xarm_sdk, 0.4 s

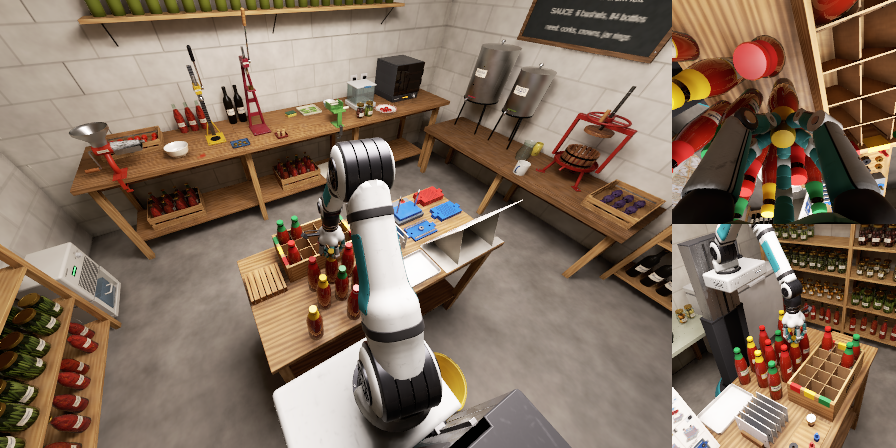R 570 -129 210, 0 0 -100, 30 -95 0, 24, tips 0 -20 147, 18 -6 148, 11 16 148, -12 17 148, -20 -6 147. Base. Camera 14 148 1010, 61 -33 -72, -47 -88 0
arm.set_servo_cartesian([569.7, -129.4, 210.1, 179.9, 0.1, 17.5])
arm.set_gripper_position(128)
arm.move_thumb(0.0, -19.8, 147.2)
arm.move_index(17.6, -5.6, 147.8)
arm.move_middle(11.1, 15.6, 147.6)
arm.move_ring(-12.5, 16.8, 147.9)
arm.move_little(-20.5, -6.4, 147.2)
base.move(0.0, 0.0, 0.0)

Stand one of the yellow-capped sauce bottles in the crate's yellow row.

arm.set_servo_cartesian([569.7, -129.4, 215.4, 179.9, 0.1, 17.5])
arm.set_gripper_position(30)
arm.move_thumb(0.0, -1.9, 135.6)
arm.move_index(-8.6, 3.1, 129.1)
arm.move_middle(-4.3, -6.9, 128.9)
arm.move_ring(5.2, -7.4, 128.3)
arm.move_little(5.2, 1.9, 129.6)
